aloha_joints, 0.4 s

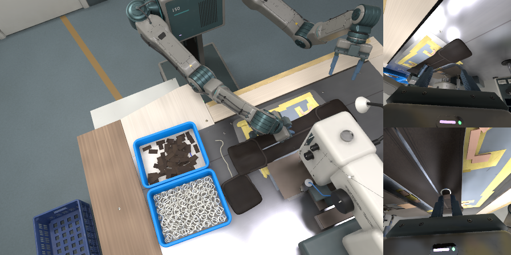R joints 70 -20 41 28 -94 -61, 779 134 26, 5 62 -78, -100 8 0, 17. L joints 58 30 88 58 -113 -26, 696 376 148, 46 -43 -78, 69 72 0, 70. Torso joints 475. Camera 1134 -291 1090, -44 6 -89, 36 92 -12
[1.014, 0.529, 1.530, 1.005, -1.976, -0.458, 0.63, 1.216, -0.357, 0.708, 0.495, -1.644, -1.063, 0.16, 0.475]

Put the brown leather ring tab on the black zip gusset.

[1.014, 0.528, 1.530, 1.005, -1.976, -0.458, 0.63, 1.216, -0.357, 0.706, 0.494, -1.642, -1.064, 0.29, 0.475]
